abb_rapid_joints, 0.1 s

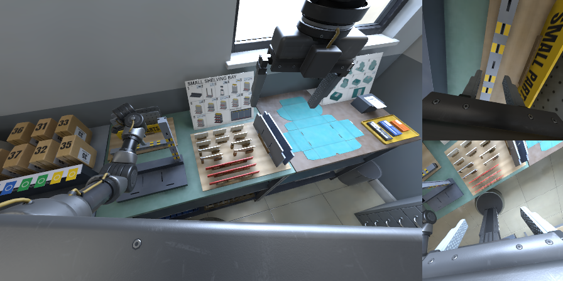R joints 160 18 -124 125 -44 50 -163, 361 -139 562, 0 0 -100, 0 -100 0, 110. L joints 32 11 -3 68 48 -105 55, 576 395 87, 0 0 -100, 97 26 0, 44. Torso joints 899. Base. Head 2 56. Camera 121 2 763, 56 2 -83, 3 -100 0
T_ROB_R: MoveAbsJ [160.3,18.2,-124.1,124.7,-43.6,50.0,-162.7], vmax, fine, tool0;
T_ROB_R: g_MoveTo 110.0;
T_ROB_L: MoveAbsJ [31.9,10.8,-3.4,68.4,48.2,-104.9,55.0], vmax, fine, tool0;
T_ROB_L: g_MoveTo 43.6;
Set_torso [899.3];
Set_base [0.0,0.0,0.0];
Set_head [1.7,55.8];

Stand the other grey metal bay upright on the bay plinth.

T_ROB_R: MoveAbsJ [160.3,18.2,-124.2,124.7,-43.6,50.0,-162.8], vmax, fine, tool0;
T_ROB_L: MoveAbsJ [32.1,7.8,1.7,63.2,46.7,-98.1,53.0], vmax, fine, tool0;
Set_base [-0.1,0.0,0.0];
Set_head [1.6,55.7];
